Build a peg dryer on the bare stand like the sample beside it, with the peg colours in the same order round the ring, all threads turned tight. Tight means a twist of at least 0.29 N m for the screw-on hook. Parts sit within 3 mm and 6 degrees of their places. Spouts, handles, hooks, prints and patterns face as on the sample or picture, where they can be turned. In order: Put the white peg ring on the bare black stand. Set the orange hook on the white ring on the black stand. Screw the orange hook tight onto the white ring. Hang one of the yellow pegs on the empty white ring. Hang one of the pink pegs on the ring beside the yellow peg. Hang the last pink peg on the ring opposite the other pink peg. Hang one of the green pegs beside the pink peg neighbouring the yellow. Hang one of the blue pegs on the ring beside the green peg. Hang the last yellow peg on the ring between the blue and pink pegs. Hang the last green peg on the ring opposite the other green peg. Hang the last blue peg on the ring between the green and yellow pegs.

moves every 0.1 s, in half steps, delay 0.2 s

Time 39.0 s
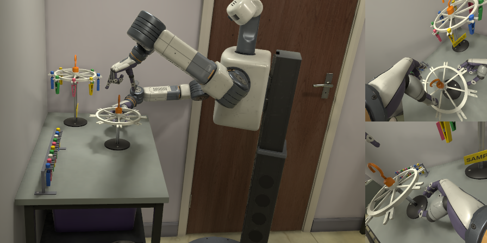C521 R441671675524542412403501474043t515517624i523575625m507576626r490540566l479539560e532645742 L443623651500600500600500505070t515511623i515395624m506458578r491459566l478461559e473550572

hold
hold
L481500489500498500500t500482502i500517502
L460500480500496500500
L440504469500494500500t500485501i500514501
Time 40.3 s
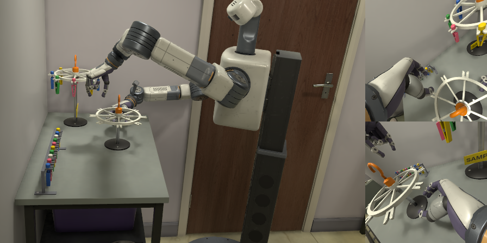C521 R441671675524542412403501474043t515517624i523575625m507576626r490540566l479539560e532645742 L416632638500600500599500511017t515476625i515430626m506457574r490459566l478461559e469560565

L432542468t500496499i500507499m500500499
L434544469500496502500t500498499i500501499m500500501
L436546469m500500501
L440550469500496502500t500501500i500498500e486536510
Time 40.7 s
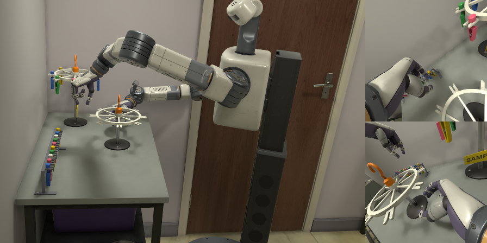C521 R441671675524542412403501474043t515517624i523575625m507576626r490540566l479539560e532645742 L405639632501600500599499513010t515472624i515436625m506457574r490459566l478461559e466567564

L441552472502496500500e488536510
L445556474502496500500
L451558475500496502500
L464556483500496502500
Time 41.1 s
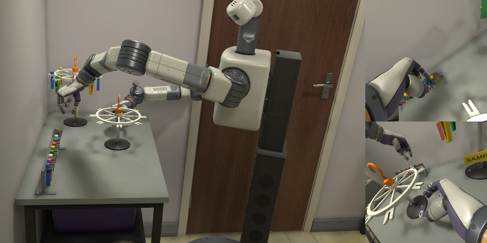C521 R441671675524542412403501474043t515517624i523575625m507576626r490540566l479539560e532645742 L392650626501600500599499516012t515472624i515435625m506457575r490459566l478461559e463575566

L479550491
L492544497
L498538498
L500524500
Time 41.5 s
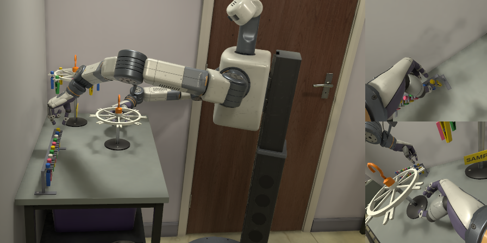C521 R441671675524542412403501474043t515517624i523575625m507576626r490540566l479539560e532645742 L387660624500600500598500517012t515472624i515435625m506457575r490459566l478461559e462582568

hold
hold
hold
hold
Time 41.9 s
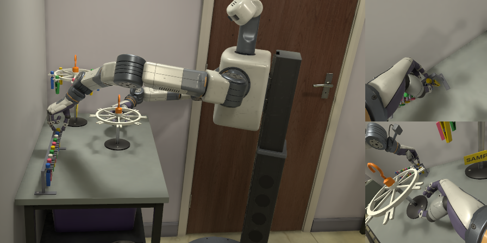C521 R441671675524542412403501474043t515517624i523575625m507576626r490540566l479539560e532645742 L387663624500600500598500517012t515472624i515435625m506457575r491459566l478461559e462584568

hold
L500498498
hold
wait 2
Lt500496500i500504500
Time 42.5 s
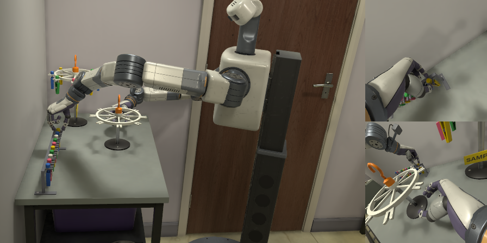C521 R441671675524542412403501474043t515517624i523575625m507576626r490540566l479539560e532645742 L387663623500600500598500517012t515472624i515435625m506457575r491459566l478461559e462584568

hold
Lt500496500i500504500
Lt500496500i500505500
hold
Lt500496500i501505500
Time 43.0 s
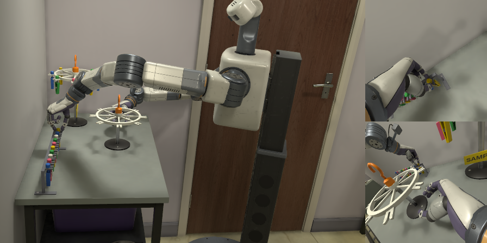C521 R441671675524542412403501474043t515517624i523575625m507576626r490540566l479539560e532645742 L387663623500600500598500517006t515468624i515439625m506457575r490459566l478461559e462584568

Lt500497499i500503499m500500499
Lt501495498i501506498m500500497r500500497l500500498
L502500500l501500497
L512496502t500493498i501507498m500500497e500488500
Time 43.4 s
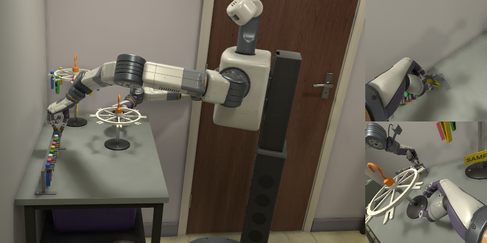C521 R441671675524542412403501474043t515517624i523575625m507576626r490540566l479539560e532645742 L387662623500600500598500517003t515467624i516441626m506456574r491459565l478461559e462584568

L525492506m500500497r499500497l501499498e503480494
L539490513500502500500m500500497l500500498
L545490522500506500500
L544480549500520500500m500500497r500499498l500499498
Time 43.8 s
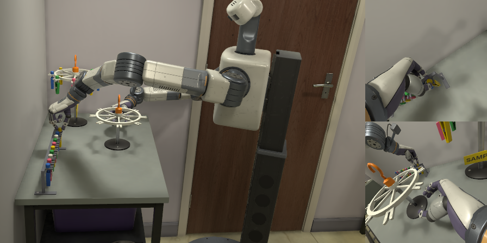C521 R441671675524542412403501474043t515517624i523575625m507576626r490540566l479539560e532645742 L390662624500600500598500517003t515467624i516442625m506456570r490459562l479460556e462581567

L538470574500532500500
L531462595500540500500e501478535
L530464605500542498500
L527466611500544498500
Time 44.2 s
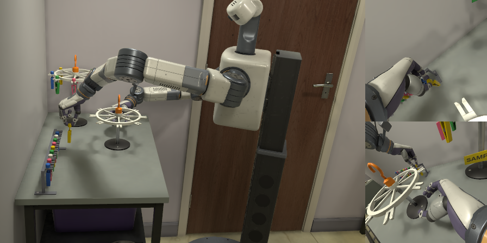C521 R441671675524542412403501474043t515517624i523575625m507576626r490540566l479539560e532645742 L398656637500600500600500499003t515467624i516442625m506456567r490459559l479459554e462578569

L525468611500544500500
L531474599500544500500e500500546
L540482586500542500500t502493498m500500499r500499499e501498536
L549490567502540500500e501496518
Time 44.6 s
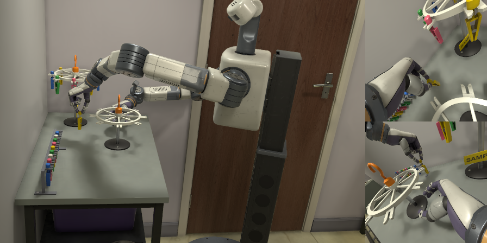C521 R441671675524542412403501474043t515517624i523575625m507576626r490540566l479539560e532645742 L404650657500600499596500470003t515467624i516442625m506456567r490459559l479459554e462577579

L553496552502540500500
L546500533502532500500
L535502521500524500500
L521502511
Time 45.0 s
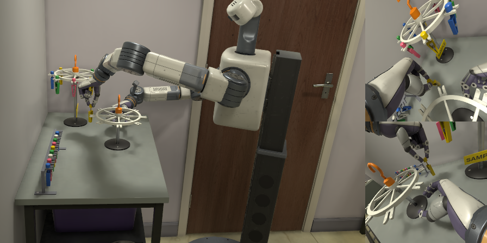C521 R441671675524542412403501474043t515517624i523575625m507576626r490540566l479539560e532645742 L413649668500600500585500447003t516467624i516442625m506456566r490458559l479459553e463576581

hold
hold
hold
L505500493499504496500
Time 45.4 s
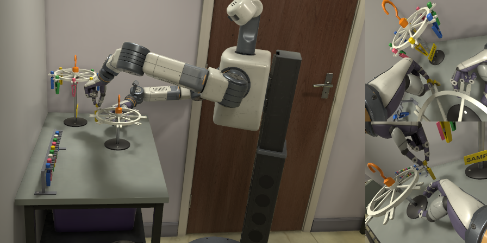C521 R441671675524542412403501474043t515517624i523575625m507576626r490540566l479539560e532645742 L416649670500600500582500443003t516467624i516442625m506456566r490458559l479459553e463577581

L512500486499506494500
L517500482
L519500482498502498500
L518502486
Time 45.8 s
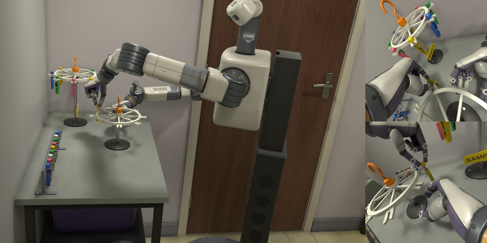C521 R441671675524542412403501474043t515517624i523575625m507576626r490540566l479539560e532645742 L418649668502600499580497441003t516467624i516442625m506456566r490458559l479459553e462577578

L516504490
L509504493
hold
hold
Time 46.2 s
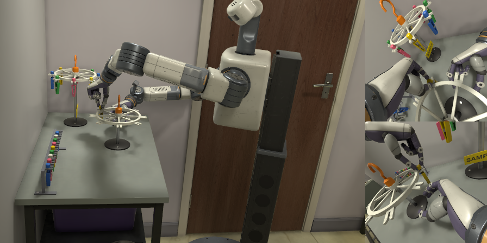C521 R441671675524542412403501474043t515517624i523575625m507576626r490540566l479539560e532645742 L421650666503600498580497440003t516467624i516442625m506456566r490458559l479459553e463576576

Lt500493499
hold
Lt500496499i501503499
Lt500500499i500499500
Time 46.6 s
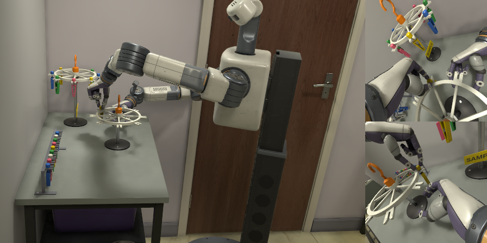C521 R441671675524542412403501474043t515517624i523575625m507576626r490540566l479539560e532645742 L421650665503600498580497440003t515467624i516442625m506456566r490458559l479459553e463576575

L500498500t500502499i499498500
Lt500504500i499496500
Lt500505500i499496500
Lt500502500i499495500m500500501r500500501l500500501
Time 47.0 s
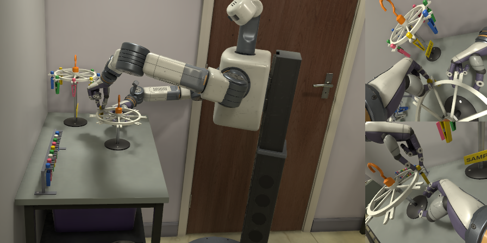C521 R441671675524542412403501474043t515517624i523575625m507576626r490540566l479539560e532645742 L421650665503600498580497440006t515469624i515439626m506456566r490458559l479459553e463576576

Lt500501500m500500502r500502503l500502503
Li500498500r500502504l500501504
L500490498m500500502r500502504l501501504
L500474498500498500500m500500502r500501503l501501502e505480497
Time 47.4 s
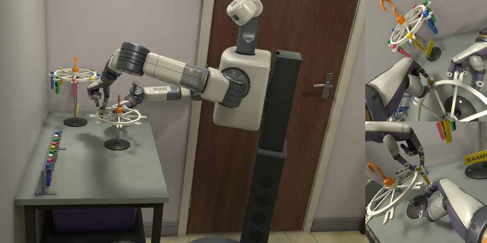C521 R441671675524542412403501474043t515517624i523575625m507576626r490540566l479539560e532645742 L421650665503600498580497440011t515472624i515435626m507456568r490460561l478461556e463576575

L493462479500492502500m500500502r500500502l500500502e508468483
L479462445500480502500m500500502r500500502l500500501e509468463
L466472412500470502500m500500502l500500501e510476441
L458484393502464500500m500500502r500500501e511484433
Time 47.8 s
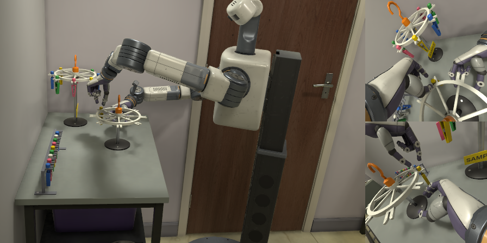C521 R441671675524542412403501474043t515517624i523575625m507576626r490540566l479539560e532645742 L419644661502600498584497445012t515472624i515434626m507456570r490460565l478461559e464571572

L457496387502464500500m500500502e512492429
L456504385500466500500m500500502e514498431
L457508387498470502500m499500502e513504435
L457514387498472502500e515508437
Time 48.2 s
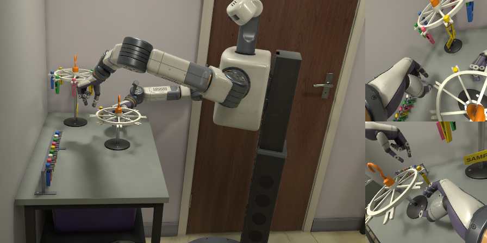C521 R441671675524542412403501474043t515517624i523575625m507576626r490540566l479539560e532645742 L411642640502600500594498466012t515472624i515434626m507456573r490460566l479461559e466569559

L457516387500472502500m500500501e515512439
L457522387500472500500e516510446
L459526389500470500500
L459528391500468502500
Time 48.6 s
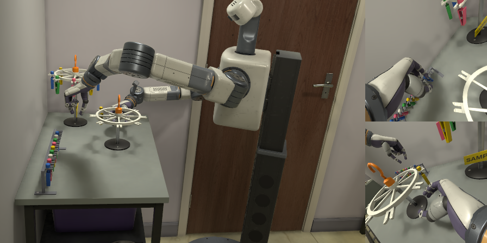C521 R441671675524542412403501474043t515517624i523575625m507576626r490540566l479539560e532645742 L403645618501600500599499484011t515472624i515434626m506457574r490460566l479461559e469571547

L460534393500466502500e510538455
L462542396500464502500e507542463
L469548415500468500500
L479550445500478502500
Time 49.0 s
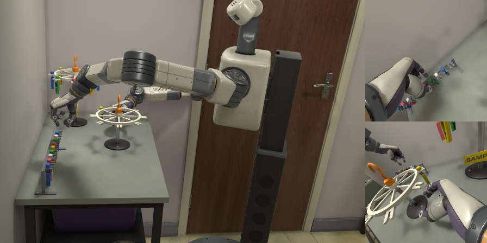C521 R441671675524542412403501474043t515517624i523575625m507576626r490540566l479539560e532645742 L394653595500600500600500509011t515472624i515434626m507457574r490460566l479461559e471577539

L490548472500488502500
L497542492
L500530498
hold
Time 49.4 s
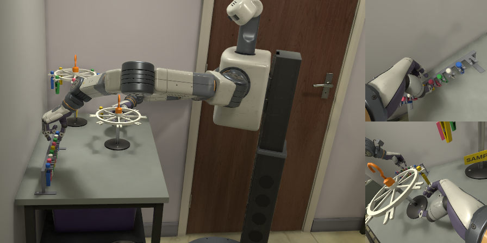C521 R441671675524542412403501474043t515517624i523575625m507576626r490540566l479539560e532645742 L392661590500600500599500517011t515472624i515434626m507457574r490460566l479461559e471582537

L500504500
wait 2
Lt500496501i501506500
hold
Lt500495500i501506500
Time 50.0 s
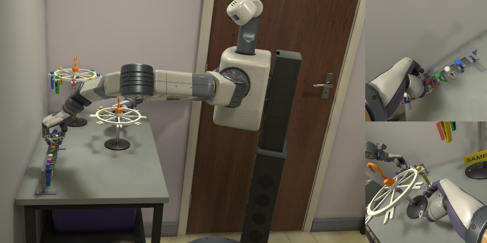C521 R441671675524542412403501474043t515517624i523575625m507576626r490540566l479539560e532645742 L393663590500600500599500517010t515471624i515435626m507457574r490460566l479461559e470583538

Lt500494500i500506500
Lt500494500i500506500
Lt500496498i500505498
Lt500493497i501507497m500500497r500499498l501500498
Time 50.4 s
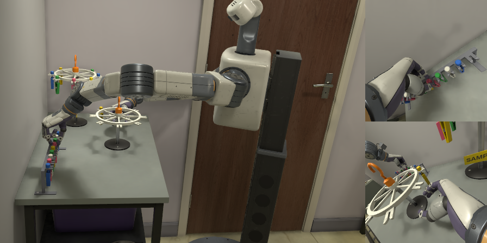C521 R441671675524542412403501474043t515517624i523575625m507576626r490540566l479539560e532645742 L393663590499600500599500517004t515467625i516441627m507457574r490460566l479461559e470583538

Lr500500497
L506498501i501506498m500500497r500500497l501500497
L518494504t501494498m500500497r500500497
L531490508m500500497r500500497l500500497
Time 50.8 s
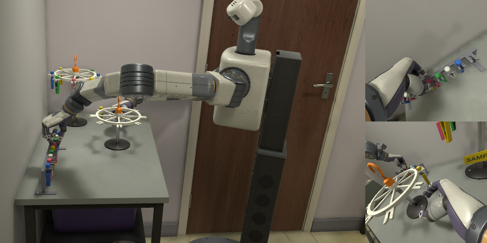C521 R441671675524542412403501474043t515517624i523575625m507576626r490540566l479539560e532645742 L393663590500600500599500517003t515467624i516441626m507456572r490460563l479461558e471583537

L542488516500502500500
L540476534500512500500m500500497r500499498l500499498e504478499
L528454560498526498500
L517434583498536498500
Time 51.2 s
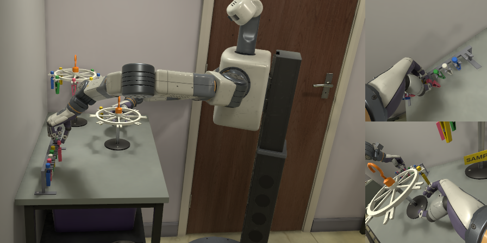C521 R441671675524542412403501474043t515517624i523575625m507576626r490540566l479539560e532645742 L400660593499600500599501515003t515467624i516441626m507456568r491460560l479461554e472581535

L513428597500540500500r499499499l500499499
L512430601500542500500e491468535
L512432603500542500500e488468545
L513438607500540500500e487472549
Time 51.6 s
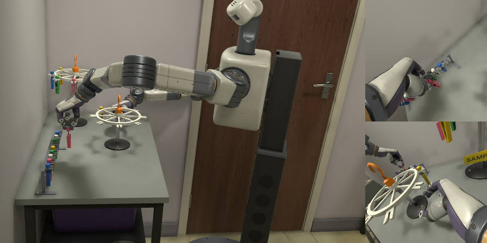C521 R441671675524542412403501474043t515517624i523575625m507576626r490540566l479539560e532645742 L403647611500600500599500489003t515467624i516441626m507456567r490459559l478459553e471575540

L515444611500540500500e484480554
L516452613500538498500e483486560
L516456613500538498500e483492564
L518462614502536500500e484494568
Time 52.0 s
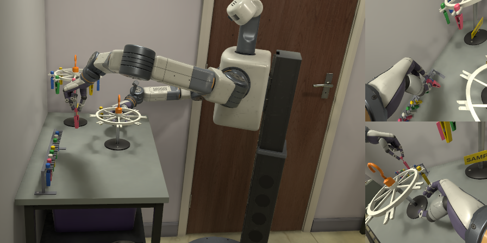C521 R441671675524542412403501474043t515517624i523575625m507576626r490540566l479539560e532645742 L405637629500600499594500466003t515467624i516441626m507456567r490459559l478459553e468570551

L520464616502536500500e486496573
L524470614502536500500e487500575
L528478615500540500500
L534490606500542500500
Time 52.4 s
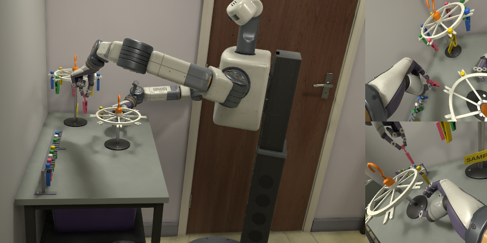C521 R441671675524542412403501474043t515517624i523575625m507576626r490540566l479539560e532645742 L409630651500600500583500444003t515467624i516441626m507456567r490459559l478459553e465569565

L539504596500542500500
L545518581502542500500
L551532568502544500500e493532535
L555544552502544500500e492536525
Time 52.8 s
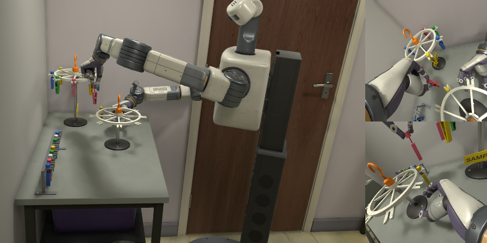C521 R441671675524542412403501474043t515517624i523575625m507576626r490540566l479539560e532645742 L417629673500600499562499421003t515467624i516441626m507456567r490459559l478459553e463574578

L559554541500542500500e494538517
L562562531500542500500e493548509
L557564522500538500500e493548505
L553560513502534498500e496540497
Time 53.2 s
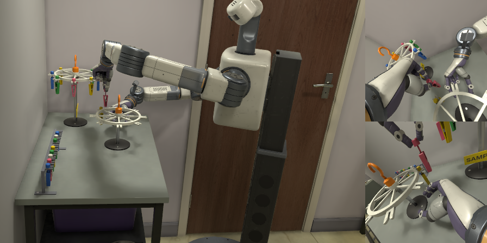C521 R441671675524542412403501474043t515517624i523575625m507576626r490540566l479539560e532645742 L428639682500600499537499407003t515467624i516441626m507456567r490459559l478459553e462581582

Ri501501500 L546556506500528498500e496538499
R500498500500500500500 L532542500500520500500t499495499r500499500e499526496
Lt500497500e498516498
L504506499
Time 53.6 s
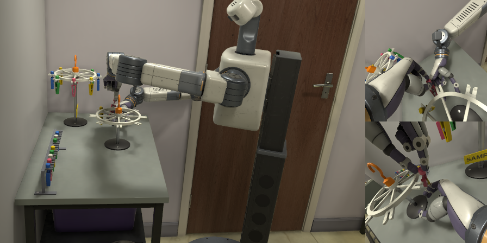C521 R441671675524541412403501474044t515517624i524576625m507576626r490540566l479539560e532645742 L437649684500600500518500402000t516462623i517447624m507456566r490459559l478459553e461588582

Lt500500502i500500502m499500508r500502507l501502507
Lt500499502
Lt499498501i500502501m500500506r500501506l500501505
Lt500496500
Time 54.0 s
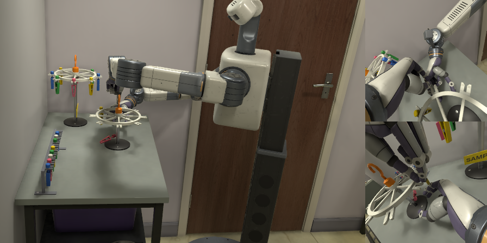C521 R441671675524541412403501474044t515517624i524576625m507576626r490540566l479539560e532645742 L437649684500600500517500401000t515462625i517446626m506457573r490460564l479461558e461589581

L500500500t500494498i501507498m500500499r500499500l500500499
Lt501492497i502509497m500500497r500500497l501500497
Lt500495498i501506498r500500497
Lm500500497r500500497l501500497
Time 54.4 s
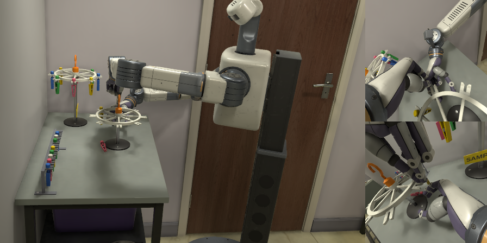C521 R441671675524541412403501474044t515517624i524576625m507576626r490540566l479539560e532645742 L437649684500600500517500402000t515459625i517448626m506456573r490460566l479461559e461589581

Lm500500497r500499498l500499498
L496496497
L488486484505496497500t500501499i500499500m500500501r500500501l500500501
L474472466511494491500t500509500i499490501m500500504r500500502
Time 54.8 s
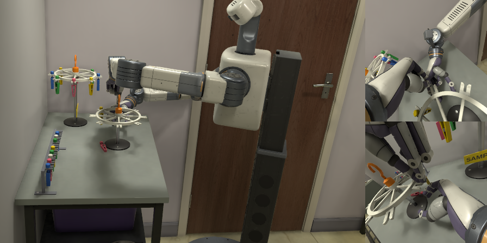C521 R441671675524541412403501474044t515517624i524576625m507576626r490540566l479539560e532645742 L437649684500600500517500402000t515459624i517448626m506456569r490459562l479460556e461589581

L460460440518488486500t500514500i498483500m500500505l500500503
L449458418521486483500i499486499r500500502l500500502
L443464399523484481500i499492499r500500502l500500502e510522400
L445478391523486481500e516530397
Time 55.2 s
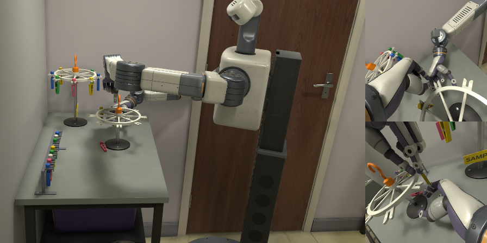C521 R441671675524541412403501474044t515517624i524576625m507576626r490540566l479539560e532645742 L432644676506600508523506403008t515470624i515437626m506456573r490459564l479461558e461591569

L447492388521486483500r500500501e522536402
L451506386518488484500e524540413
L454520384516488486500e527542421
L458530383516488486500e533546424
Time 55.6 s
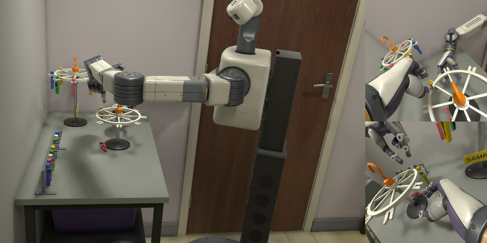C521 R441671675524541412403501474044t515517624i524576625m507576626r490540566l479539560e532645742 L421640653517595525534518408014t515474624i515432625m506456574r490459566l478461559e464598551

L466542384518488486500e534550432
L479552390518488484500e539552435
L494570400521486483500e543556439
L512586417521486483500
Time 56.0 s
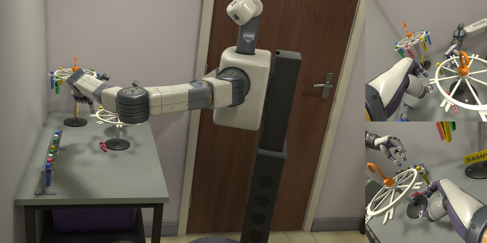C521 R441671675524541412403501474044t515517624i524576625m507576626r490540566l479539560e532645742 L415646634522591535542524413014t515474624i515432625m506456574r490459566l478461559e471607537

L532600444521486483500
L546602472520488485500
L547594509523490483500
L537580538523494483500
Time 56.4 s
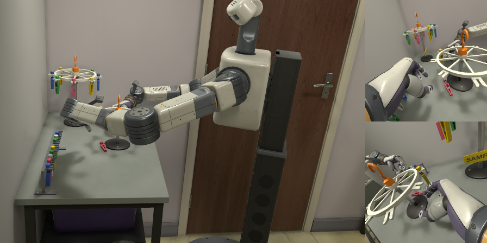C521 R441671675524541412403501474044t515517624i524576625m507576626r490540566l479539560e532645742 L418662620528582550553530421014t515474624i515432625m506456574r490459566l478461559e481620527

L525560564522498485500
L513542579522502489500
L506528586520504489500e498568572
L504524583518504490500
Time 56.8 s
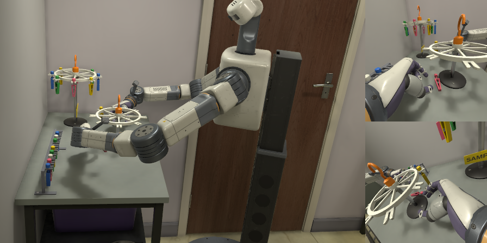C521 R441671675524541412403501474044t515517624i524576625m507576626r490540566l479539560e532645742 L425677630535569563559536428014t515474624i515432625m506456574r490459566l478461559e483633534

L506518574511502493500
L503512563506500497500
L502508555
L503508549
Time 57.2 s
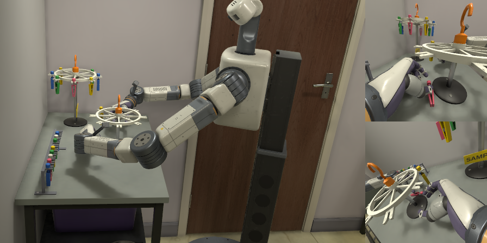C521 R441671675524541412403501474044t515517624i524576625m507576626r490540566l479539560e532645742 L426680644539562568560539430014t515474624i515432625m506456574r490459566l478461559e482642546

L501512535
L499516518500500500500
L501512504
hold
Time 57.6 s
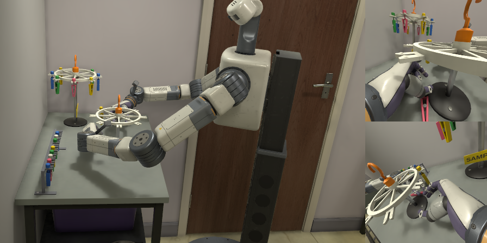C521 R441671675524541412403501474044t515517624i524576625m507576626r490540566l479539560e532645742 L427682652539561569560540430014t515474624i515432625m506456574r490459566l478461559e481644552

L502504500
hold
Lt498503501
L492502499496500501500
L480500495489500505500
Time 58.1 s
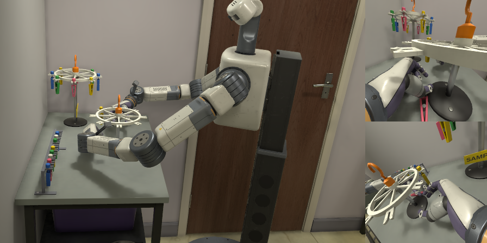C521 R441671675524541412403501474044t515517624i524576625m507576626r490540566l479539560e532645742 L427682652539561569560540430012t516472624i515432625m506456574r490459566l478461559e481644552

L469500490481500509500t497504500
L463500487474500513500t497503500
L462500481469500516500t499500500e468450496
L465502477467500518500t500499500e471446494
